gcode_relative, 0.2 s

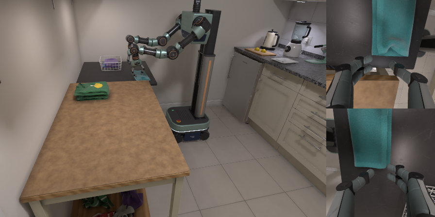R 604 -113 53, -11 6 -99, 98 15 -10, 28, tips 0 -23 146, 12 22 147, -12 22 147. L 584 145 36, -16 -16 -97, -98 -10 17, 36, tips 0 27 145, 12 -26 147, -12 -26 146. Base. Camera 764 1768 632, -22 -84 -50, -97 22 5

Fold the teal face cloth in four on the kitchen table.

T1 G91 G1 X-0.1 Y0.3 Z0.3
T2 G91 G1 X-0.4 Y-0.4 Z0.6 A0.0 B0.0 C0.0 S36.1
